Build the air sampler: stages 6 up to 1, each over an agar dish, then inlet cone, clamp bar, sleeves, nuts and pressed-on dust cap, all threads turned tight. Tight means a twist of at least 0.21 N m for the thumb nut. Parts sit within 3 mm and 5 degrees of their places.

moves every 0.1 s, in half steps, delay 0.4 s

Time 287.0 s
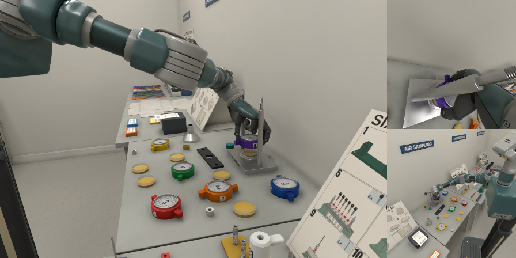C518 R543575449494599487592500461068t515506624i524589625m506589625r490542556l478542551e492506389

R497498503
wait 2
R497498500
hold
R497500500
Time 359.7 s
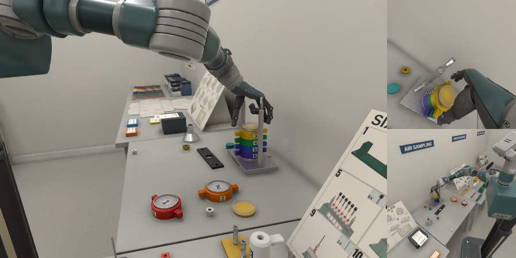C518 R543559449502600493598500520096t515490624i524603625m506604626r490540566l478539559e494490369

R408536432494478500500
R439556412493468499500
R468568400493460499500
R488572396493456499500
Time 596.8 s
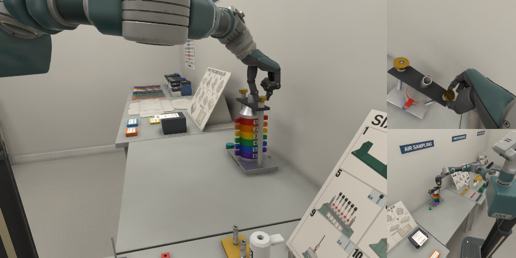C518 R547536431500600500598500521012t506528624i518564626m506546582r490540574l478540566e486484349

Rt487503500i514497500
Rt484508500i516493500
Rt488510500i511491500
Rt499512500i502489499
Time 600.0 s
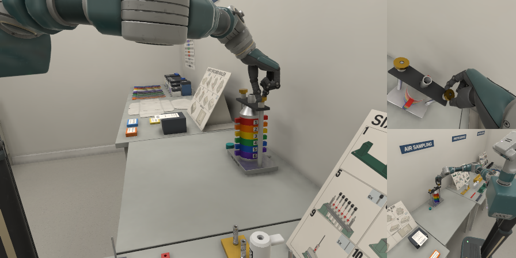C518 R547535431500600500598500521005t500533625i528559626m506546582r490540574l478540566e486484350

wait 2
Rt509517497i494486495
Rt504510498i497492497
Rt498501500i502501500
Rt496497499i504505500
Rt499495499i501507500
Rt504493499i494508500
Rt511492500i488507500
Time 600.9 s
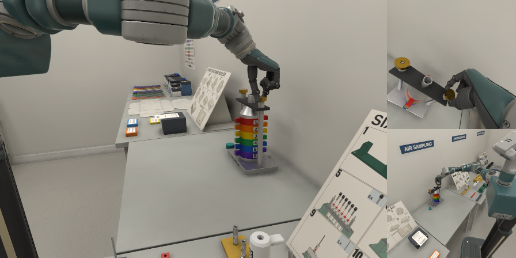C518 R546535431500600500598500521006t502531625i528560626m506546582r490540574l478540566e486484350

Rt514494500i487505500
Rt499501500i501500500
Rt503500500i497501500m500498494r500500496l500499497
Rt504500500i497501500m500498493r500499493l500499495
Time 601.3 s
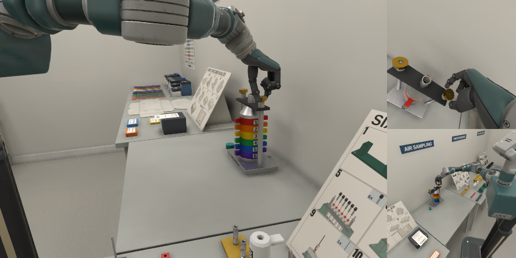C518 R547536431500600500598500520014t501527624i529566626m506546582r490540574l478540566e486484349

Rt507505500i493502500r500500493l500499494
Rt504507500i496496500m500499497
hold
Rt501501500i500494500
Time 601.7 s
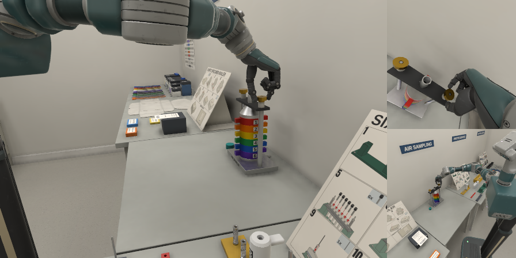C518 R547535431500600500598500520019t508523625i522570626m506546581r490540573l478540565e486484349

R497498500t501504499i501496499
Rt501512497i501490497m500500498r500500498l501500499
Rt502520494i502483495m500500497r500500497l501500497
Rt502523493i503481494m500500497
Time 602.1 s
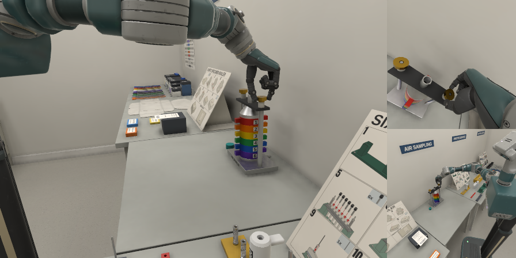C518 R547535431500600500598500520015t514526625i515569626m506544574r490540566l478539560e486484350

Ri503481494m500500497r500500497
Rm500500497r500500497l501501498
Rm500500497l501501498
Rm500500497r500500497l501501498
Rm500500497l500500498
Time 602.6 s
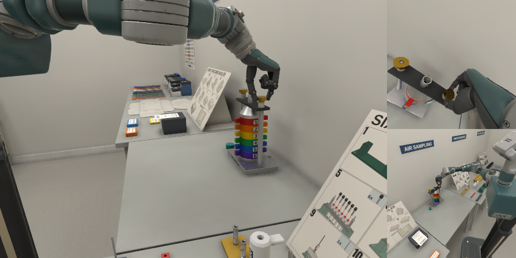C518 R546536431500600500598500520012t515528625i515566625m507544572r490540563l479539557e486484349

Rt502519495i503482495m500500501r500500501l500500499
Rt501506498i501494498m500500503l500500502
Rt500495500i500505500m500500504r500500503l501500503
Rt497496500i502504500m500500503r500500503l501500503
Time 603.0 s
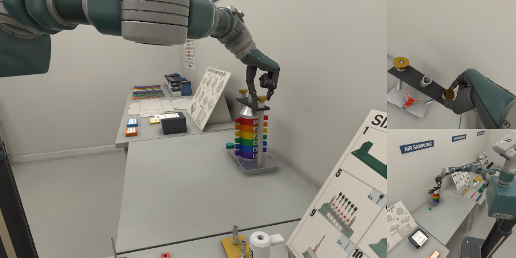C518 R546536431500600500598500520012t515528625i515566625m507544567r490540560l479540554e486484349

Rt491498500i508502500m500500503r500500503l501500503
Rt486504500i514497500r500500503
Rt485507500i515493500m500501502l500500502
Rt491509500i509492500m500501502
Rt501512500i500489499r500500501l500500501
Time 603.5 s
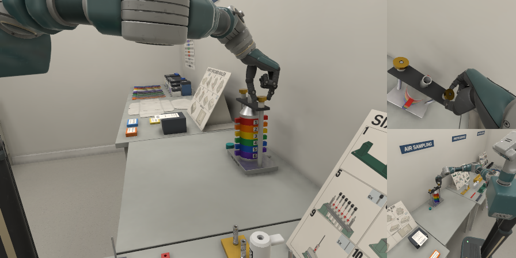C518 R547535431500600500598500520017t514525625i515569625m507544571r490540563l479540556e486484350

Rt511517499i493484496r500500501
Rt514518497i491483494m500500501l500500501
Rt516512499i492487495r500500501
Rt515512498
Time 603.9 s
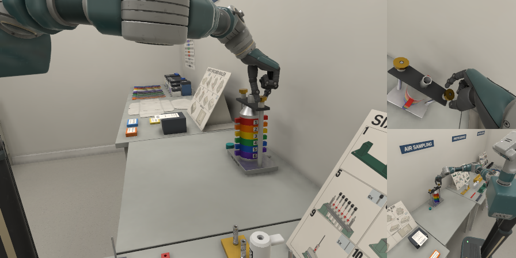C518 R547535431500600500598500520010t498529625i532564625m507544573r490540565l479540559e486484350

Rt516512497i492487494
Rt516514496m500500501
Rt516515495i493486494
Rt516517495i494486494r500500501
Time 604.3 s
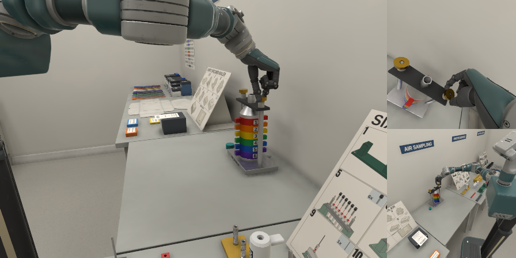C518 R546535431500600500598500520003t500534625i529560625m507544575r491540566l479540560e486484349

Rt515518494i494485494
Rt515518494
Ri497483494
Rt509497501i496503500l500500501
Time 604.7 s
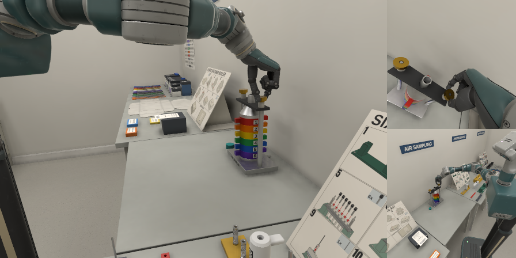C518 R547536431500600500598500521008t504530625i524562625m507544575r491540567l479540560e486484349

Rt509495501i497506500
Rt506495500i500506500
Rt497498500i506503500
Rt489502500i512498500
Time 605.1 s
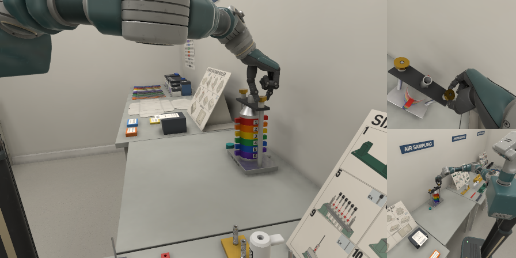C518 R547536431500600500598500521011t506529624i518565625m507544576r491540568l479540560e486484349

Rt484506500i515493500
Rt488509500i512492500
Rt497511500i504490499
Rt508515499i495486497
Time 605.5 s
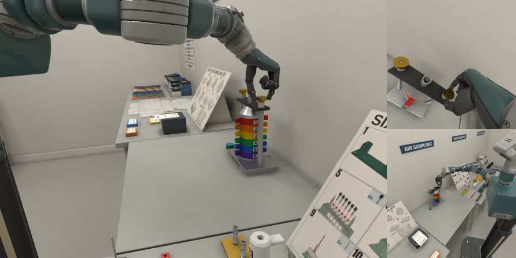C518 R546535431500600500598500520018t513524625i516571625m507544576r491540568l479540561e486484349

Rt514517498i491483495
Rt516512499i492487496
Ri493487495
Rt516512498i493487495
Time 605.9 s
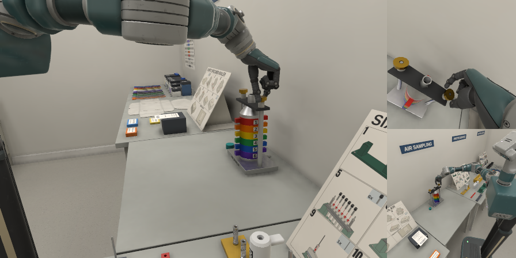C518 R547535431500600500598500520007t498532625i532562625m507544576r491540568l479540561e486484349

Rt516513497i492487494
Rt516515495
Ri493486493
Rt515517494i494485494
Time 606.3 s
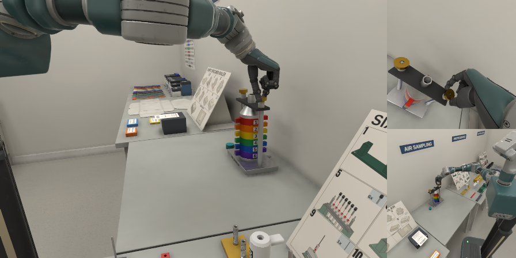C518 R546535431500600500598500521004t501533625i529560626m507544576r491540568l479540561e486484349

Rt515518494
Rt515518494
Rt510498501i496502500
Rt509496501i497505500
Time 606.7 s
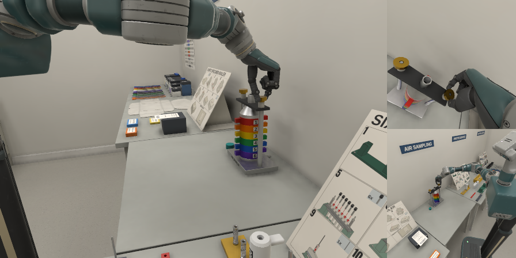C518 R547536431500600500598500521008t505530625i523563625m507544576r491540568l479540561e486484349

Rt508495501i497506500
Rt501497500i503503500
Rt491500500i509500500
Rt485505500i514495500
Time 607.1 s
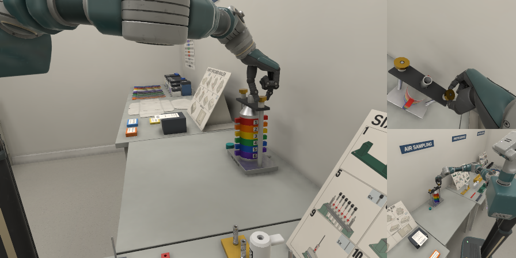C518 R547536431500600500598500521011t507528624i518565625m507544576r491540568l479540561e486484349

Rt485508500i514492500
Rt493510499i507491499
Rt504513499i498488498
Rt512517498i492484495
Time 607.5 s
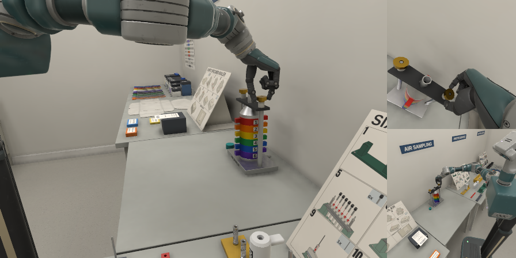C518 R547535431500600500598500520018t511524625i519570626m507544576r491540568l479540561e486484349

Rt514517497i492483494
Rt516511499i493487495
hold
Rt516512498i491487495
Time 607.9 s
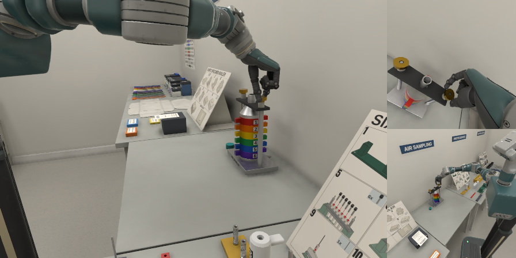C518 R547535431500600500598500520004t499533625i531561625m507544576r491540568l479540561e486484349

Rt517513496i492486494
Rt517514496i492486494
Rt517515495
Rt518516495i495484494
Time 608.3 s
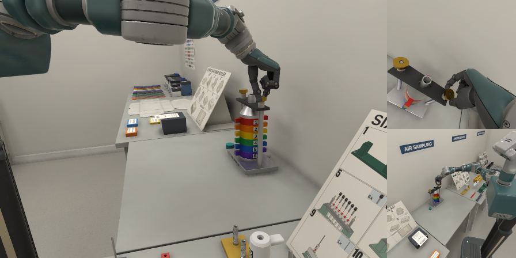C518 R547535431500600500598500520004t501533625i528561625m507544576r491540568l479540561e486484349

Ri496484494
hold
Rt509497501i496503500
Rt509494501i499505500
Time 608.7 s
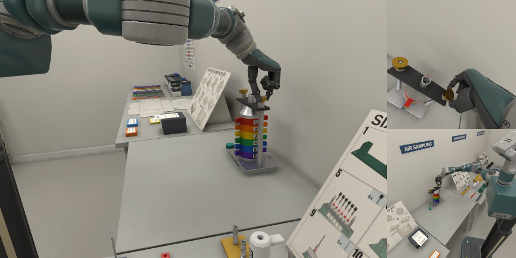C518 R547536431500600500598500521008t502531624i521564626m507544576r491540568l479540561e486484349

Rt504495500i502506500
Rt495498500i507502500
Rt487503500i513497500
Rt484507500i514493500
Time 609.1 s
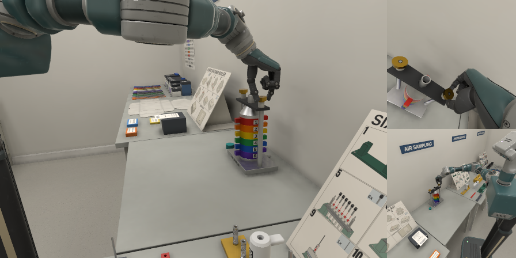C518 R547535430500600500598500520012t511528625i515566625m507544576r491540568l479540561e486484349

Rt489509500i510492500
Rt500512499i502490498
Rt510516498i495485496
Rt514517498i491483495
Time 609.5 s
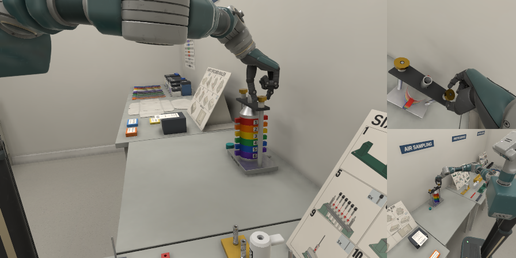C518 R547535431500600500598500520016t505525625i525569626m507544576r491540568l479540561e486484350

Rt516511499i492487496
hold
Rt516512498i493487494
Rt517513497i493486494
